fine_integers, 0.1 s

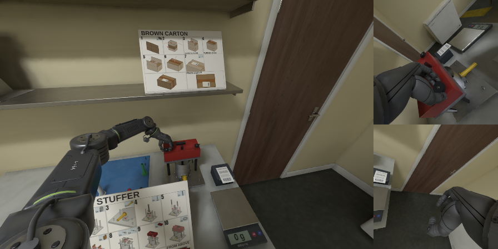R 494 -269 508, 0 0 -100, 100 0 0, 17, tips 14 19 90, 14 60 91, 5 37 63, -9 34 55, -18 33 50. L 572 441 252, -1 0 -100, -62 78 1, 25, tips 17 -20 105, 21 -58 105, 5 -57 105, -8 -33 52, -18 -33 46. Base. Head 30 31. Camera 133 45 781, 74 43 -52, 50 -87 0
49417,-26933,50823,-22179,-22239,16,1665,1367,1892,9043,1393,5974,9123,504,3660,6256,-867,3401,5539,-1800,3264,5024,57233,44080,25162,10317,-29624,-108,2515,1667,-1978,10465,2063,-5767,10515,497,-5739,10471,-778,-3326,5177,-1787,-3326,4627,0,0,0,5222,5484

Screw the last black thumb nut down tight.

49301,-26916,50856,-22180,-22237,15,1643,1372,1876,9050,1387,5983,9127,504,3667,6294,-873,3411,5602,-1784,3264,5057,57124,44120,25271,17277,-26151,-89,2863,1467,-1778,10464,2069,-5913,10532,497,-6039,10471,-779,-3329,5194,-1774,-3327,4644,2,2,-6,5200,5488
